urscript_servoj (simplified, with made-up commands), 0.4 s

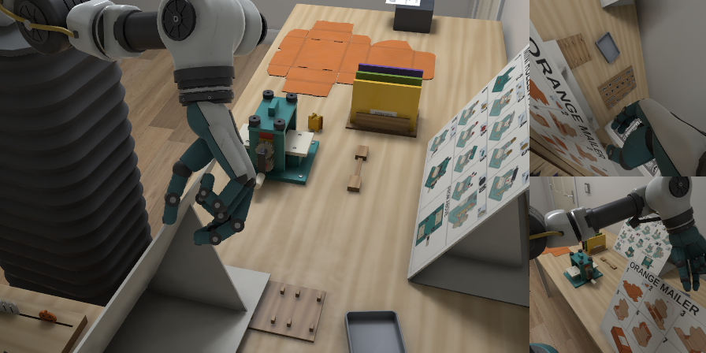R joints 69 12 35 -20 -84 -38, 624 -467 284, -34 -64 -69, 86 8 -50, 25, tips 15 27 124, 23 67 125, 6 67 125, -10 41 66, -21 39 60. Torso joints 428. Base. Camera 882 -883 720, -29 74 -61, 93 36 -1
servoj([1.2059, 0.2096, 0.6090, -0.3487, -1.4640, -0.6717])
rq_move(189)
set_thumb([0.015, 0.027, 0.124])
set_index([0.023, 0.067, 0.125])
set_middle([0.006, 0.067, 0.125])
set_ring([-0.010, 0.041, 0.066])
set_little([-0.021, 0.039, 0.060])
set_torso([0.428])
set_base([0.000, 0.000, 0.0000])

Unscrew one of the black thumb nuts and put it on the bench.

servoj([1.2257, 0.2100, 0.6092, -0.3510, -1.4812, -0.6803])
rq_move(175)
set_thumb([0.015, 0.024, 0.124])
set_index([0.024, 0.070, 0.125])
set_middle([0.006, 0.069, 0.125])
set_ring([-0.010, 0.041, 0.065])
set_little([-0.022, 0.039, 0.059])
set_base([0.000, 0.000, 0.0003])
